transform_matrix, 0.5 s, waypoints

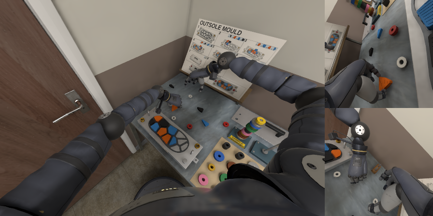R 573 -321 174, 1 0 -100, 72 70 1, 49, tips 15 3 125, 15 91 125, 7 43 74, -10 40 66, -22 39 59. L 575 -223 18, 34 -16 -93, 39 92 -2, 23, tips 15 -19 124, 15 -72 126, 6 -43 74, -10 -40 66, -21 -39 60. Base. Head -14 52. Camera 123 -19 630, 60 -15 -79, -25 -97 0
right matrix: -0.696 0.718 0.007 0.573 0.718 0.696 0.001 -0.321 -0.004 0.006 -1.000 0.174; gripper: 0.049; thumb: 0.015 0.003 0.125; index: 0.015 0.091 0.125; middle: 0.007 0.043 0.074; ring: -0.010 0.040 0.066; little: -0.022 0.039 0.059
left matrix: -0.854 0.392 0.342 0.575 0.357 0.920 -0.164 -0.223 -0.379 -0.018 -0.925 0.018; gripper: 0.023; thumb: 0.015 -0.019 0.124; index: 0.015 -0.072 0.126; middle: 0.006 -0.043 0.074; ring: -0.010 -0.040 0.066; little: -0.021 -0.039 0.060
base: 0.000 0.000 0.000
head: -0.248 0.908

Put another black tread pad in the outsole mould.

right matrix: -0.592 0.806 -0.030 0.590 0.804 0.592 0.049 -0.292 0.057 0.005 -0.998 0.168; gripper: 0.032; thumb: 0.015 0.015 0.125; index: 0.015 0.077 0.126; middle: 0.007 0.044 0.073; ring: -0.010 0.040 0.065; little: -0.021 0.038 0.059
left matrix: -0.854 0.392 0.342 0.570 0.357 0.920 -0.163 -0.222 -0.379 -0.017 -0.925 0.048; gripper: 0.007; thumb: 0.016 -0.027 0.123; index: 0.016 -0.063 0.124; middle: 0.006 -0.043 0.068; ring: -0.010 -0.040 0.060; little: -0.021 -0.040 0.055
base: 0.000 0.000 0.001
head: -0.247 0.908
